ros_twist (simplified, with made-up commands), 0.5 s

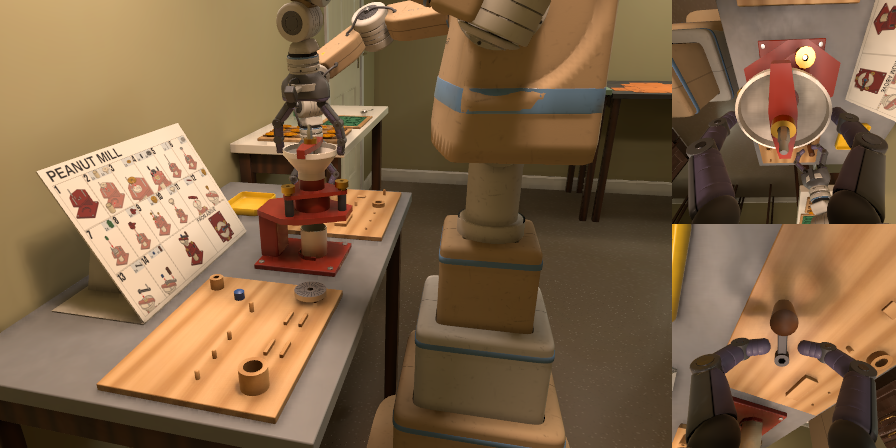R 443 -283 49, -5 5 -100, -87 -49 2, 28, tips 0 -23 130, 0 22 131. L 361 13 246, -1 -11 -99, 100 -1 0, 107, tips 0 62 146, 0 -62 147. Base. Camera 65 969 478, 23 -90 -37, -97 -24 -2

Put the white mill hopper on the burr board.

right_twist: {linear: {x: 0.001, y: 0.000, z: 0.000}, angular: {x: 0.00, y: 0.00, z: 0.00}}
right_gripper: {position: 0.028}
right_thumb: {thumb_x: 0.000, thumb_y: 0.000, thumb_z: 0.000}
right_index: {index_x: 0.000, index_y: 0.000, index_z: 0.000}
left_twist: {linear: {x: 0.000, y: -0.001, z: 0.012}, angular: {x: 0.00, y: 0.00, z: 0.00}}
left_gripper: {position: 0.088}
left_thumb: {thumb_x: 0.000, thumb_y: -0.080, thumb_z: -0.009}
left_index: {index_x: 0.000, index_y: 0.107, index_z: -0.026}
cmd_vel: {linear: {x: 0.000, y: 0.000}, angular: {z: 0.000}}
